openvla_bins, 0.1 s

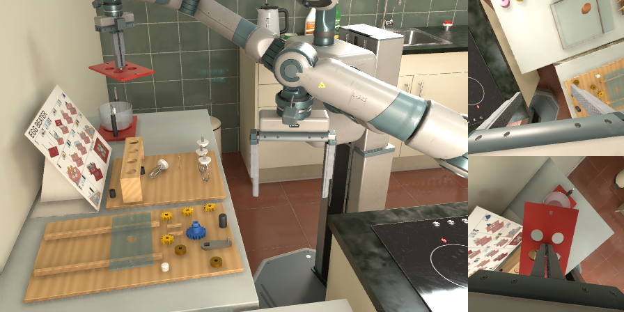R -406 -332 1603, 1 89 46, 71 -33 62, 5. L 114 68 918, 1 89 46, -100 -1 5, 128. Base. Camera 743, -1 -89 -46

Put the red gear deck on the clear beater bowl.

128 131 130 128 128 128 0 128 128 128 128 128 128 255 128 128 128
